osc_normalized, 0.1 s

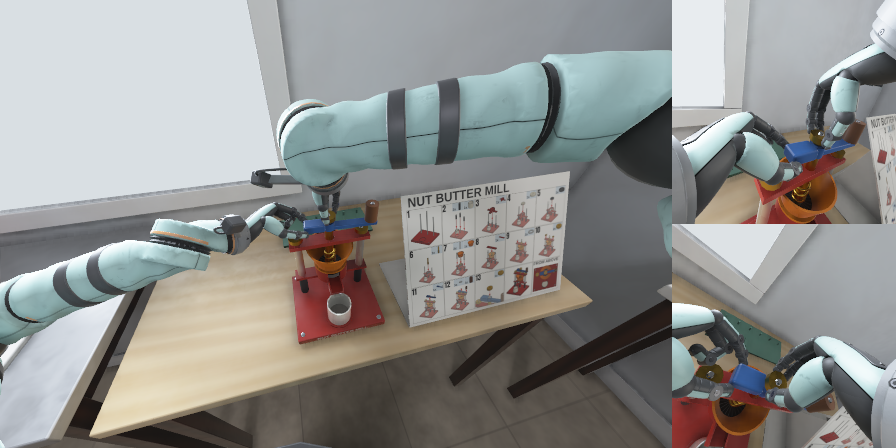R 494 84 1091, 0 0 -100, 100 -5 0, 20, tips 11 20 104, 20 52 105, 3 53 106. L 475 131 1065, 21 -83 -52, -98 -19 -10, 12, tips 13 -23 104, 14 -58 105, 5 -38 52. Base. Head 8 33. Camera 159 19 1362, 75 11 -66, 13 -99 -1

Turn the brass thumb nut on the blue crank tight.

[0.000, 0.000, 0.000, 0.000, 0.000, 0.000, 0.88, 0.000, 0.000, 0.000, 0.000, 0.000, 0.000, 0.000, 0.000, 0.000, 0.000, 0.000, 0.000, 0.000, 0.000, 0.000, 1.00, 0.000, 0.000, 0.000, 0.000, 0.000, 0.000, 0.000, 0.000, 0.000, 0.000, 0.000, 0.000, 0.000, 0.000]
